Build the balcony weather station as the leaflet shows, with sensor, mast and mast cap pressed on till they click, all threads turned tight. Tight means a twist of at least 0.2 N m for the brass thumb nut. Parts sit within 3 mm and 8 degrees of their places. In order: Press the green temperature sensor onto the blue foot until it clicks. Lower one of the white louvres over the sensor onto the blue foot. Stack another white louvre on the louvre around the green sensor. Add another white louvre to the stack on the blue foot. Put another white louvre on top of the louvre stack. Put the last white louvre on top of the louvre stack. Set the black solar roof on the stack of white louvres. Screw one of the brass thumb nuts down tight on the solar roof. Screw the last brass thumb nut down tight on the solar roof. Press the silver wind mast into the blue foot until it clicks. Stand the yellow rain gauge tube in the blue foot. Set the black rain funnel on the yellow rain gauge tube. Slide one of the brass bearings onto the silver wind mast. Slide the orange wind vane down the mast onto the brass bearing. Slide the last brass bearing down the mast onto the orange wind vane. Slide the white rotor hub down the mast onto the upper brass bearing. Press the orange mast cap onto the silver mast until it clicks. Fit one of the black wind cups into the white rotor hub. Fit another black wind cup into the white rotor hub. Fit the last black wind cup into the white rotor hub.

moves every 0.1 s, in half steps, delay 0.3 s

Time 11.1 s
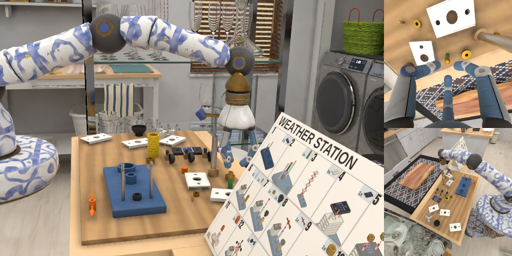C515 R530593508500600500565500576025t500476645i516509645m484509645e451515516

hold
R500500500i511506505
R500504500t500501501i502501502m499501502
R494518499503500501500t500502499i497499499m503499499e500504507
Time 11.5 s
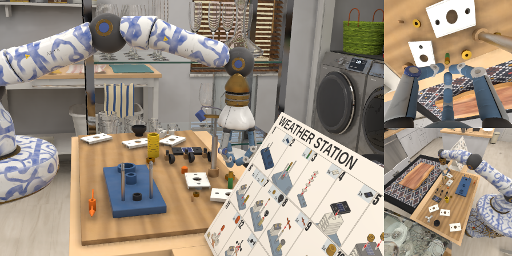C515 R531593508500600500564500576015t500481645i512507643m488507643e451515516

R491534497t500509496i488493494m512493495e500502507
R493534497t500501500i499499500m501499500
R497524499t500507498i492495497m508495497
R498512501t500497502i505503503m495503503
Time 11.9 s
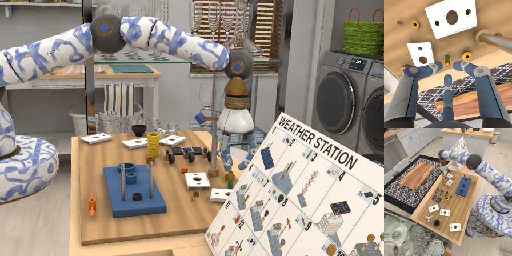C515 R530596507500600501565499576023t500480646i517510646m484510646e451515517

Rt500502499i497498499m503498499
R500500500t500496502i506503503m494503503
Rt500500502i501501502m499500502
Rt500502502i499500502m501499502
